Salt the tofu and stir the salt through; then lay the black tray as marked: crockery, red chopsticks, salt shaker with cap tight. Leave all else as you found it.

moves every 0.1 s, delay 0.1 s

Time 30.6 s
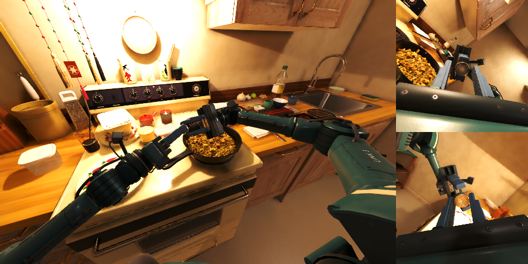C533 R487554336421492440465426557028e590552321 L488553335563483576550434444041e397592253 E480534

R517499505511495495500 L474502483500498503500e474487476
R509498498515493493500 L473506486500497507500e473483477
R507498495516492493500 L473511489500496511500e474481477
R508497494516491493500 L473514491500494513500e477481478
R509496495516492493500 L473515491501494514500
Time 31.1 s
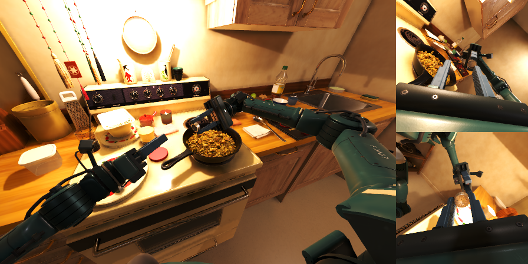C533 R496554338426511433454420538028e590547322 L474556327561490579558439447044e384586240 E480534

R508496495516492493500 L473515491501494514503
R508496494516492493500 L473515492500494514500
R508496495516492493500 L473515492499493514500
R509496496516492493500 L473515491500493514500
R509496496516492493500e499482499 L473515491500494514500
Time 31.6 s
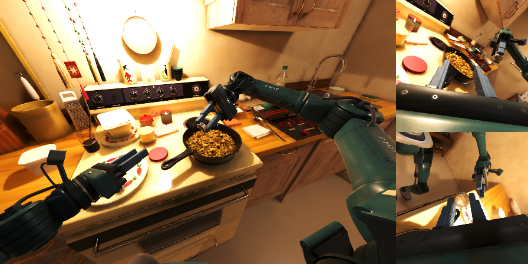C533 R501551335442543431439421502028e589539322 L458565322551505586580459456047e374575228 E480534

R508496496515492493500 L473514492500494513500
R509496496516492493500 L472515491500494514500
R509496496516492492500 L472516491500494514500
R509495497516492493500 L472515491500493514503
R509495497516492493500 L474515492500493514500
